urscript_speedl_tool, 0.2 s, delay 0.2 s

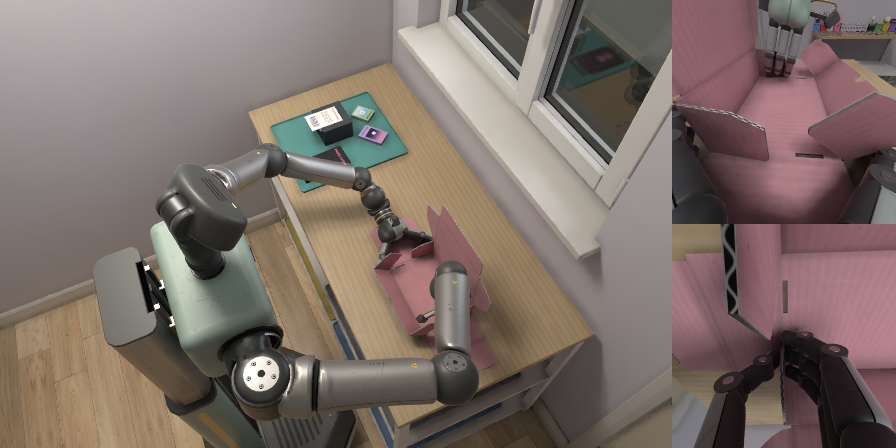R 229 1414 615, 22 97 9, -43 1 90, 0, tips 0 -10 144, 23 5 147, 0 6 146, -23 5 146. L 120 1417 797, 44 28 -85, -90 9 -43, 126, tips 0 100 127, 23 -101 130, 0 -100 130, -23 -101 130. Base. Camera 2202, -6 83 55, 100 7 0

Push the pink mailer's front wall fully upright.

speedl(in_tool([0.000, 0.000, 0.000, 0.00, 0.00, 0.00]), a=5) # right
rq_move(255) # right
set_thumb([0.000, 0.000, 0.000]) # right
set_index([0.000, 0.000, 0.000]) # right
set_middle([0.000, 0.000, 0.000]) # right
set_ring([0.000, 0.000, 0.000]) # right
speedl(in_tool([0.005, -0.009, -0.015, -0.06, 0.01, -0.10]), a=5) # left
rq_move(0) # left
set_thumb([0.000, -0.007, 0.002]) # left
set_index([0.000, 0.006, 0.005]) # left
set_middle([0.000, 0.011, 0.003]) # left
set_ring([0.000, 0.005, 0.004]) # left
set_base([0.000, 0.000, 0.00])
